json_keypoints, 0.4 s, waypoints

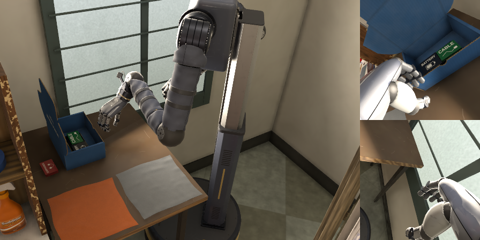R 174 -181 68, 2 -4 -100, 100 -1 2, 72, tips 15 3 124, 21 90 126, 4 90 126, -13 90 121, -28 92 108. L 389 164 125, 0 0 -100, -76 -64 0, 28, tips 15 -25 124, 21 -69 125, 4 -68 125, -12 -69 122, -28 -71 109. Base. Camera -24 1303 1086, 9 -79 -61, -99 -16 7
{"right": {"points": [172.1, -176.4, 188.4, 128.2, -180.8, 67.6, 220.4, -181.3, 69.3], "thumb": [14.8, 2.9, 124.1], "index": [21.4, 90.0, 125.6], "middle": [4.2, 90.4, 125.7], "ring": [-12.7, 90.5, 121.4], "little": [-27.8, 92.3, 108.1]}, "left": {"points": [388.4, 163.8, 244.9, 370.2, 148.6, 124.8, 406.9, 179.5, 125.0], "thumb": [15.3, -25.5, 124.4], "index": [21.0, -68.6, 125.4], "middle": [4.2, -68.3, 125.2], "ring": [-12.4, -69.2, 121.7], "little": [-27.7, -71.2, 109.2]}, "base": [0.0, 0.0, 0.000]}

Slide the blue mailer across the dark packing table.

{"right": {"points": [172.1, -176.3, 188.4, 127.9, -181.2, 67.6, 220.7, -180.9, 69.3], "thumb": [14.8, 3.0, 124.1], "index": [21.4, 90.1, 125.6], "middle": [4.2, 90.3, 125.9], "ring": [-12.6, 90.1, 121.4], "little": [-27.7, 92.2, 108.7]}, "left": {"points": [387.7, 165.1, 245.2, 369.6, 150.0, 125.1, 406.1, 180.7, 125.2], "thumb": [15.4, -25.5, 124.4], "index": [21.0, -68.5, 124.7], "middle": [4.1, -68.8, 125.7], "ring": [-12.4, -69.1, 121.7], "little": [-27.6, -71.1, 109.1]}, "base": [6.1, -0.2, -0.036]}
